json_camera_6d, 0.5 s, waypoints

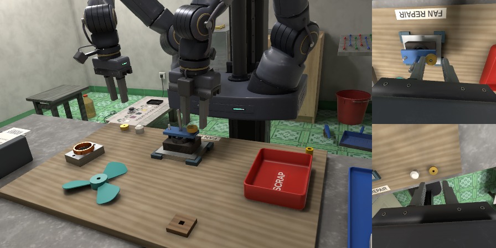R -199 -79 887, 12 89 45, -80 -19 58, 35. L 21 -7 712, 2 90 43, 84 22 -49, 36. Base. Camera 386, -9 -91 -40
{"right": {"position": [-0.199, -0.079, 0.887], "rotation": [-0.594, 0.425, -0.683, -0.796, -0.188, 0.575], "gripper": 0.035}, "left": {"position": [0.021, -0.007, 0.712], "rotation": [0.540, -0.372, 0.755, 0.842, 0.219, -0.494], "gripper": 0.036}, "base": [0.000, 0.000, 0.000]}

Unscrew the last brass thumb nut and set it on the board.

{"right": {"position": [-0.199, -0.079, 0.887], "rotation": [-0.594, 0.425, -0.683, -0.796, -0.188, 0.575], "gripper": 0.035}, "left": {"position": [0.015, -0.004, 0.716], "rotation": [0.977, 0.074, -0.201, -0.213, 0.423, -0.881], "gripper": 0.036}, "base": [0.000, 0.000, 0.000]}
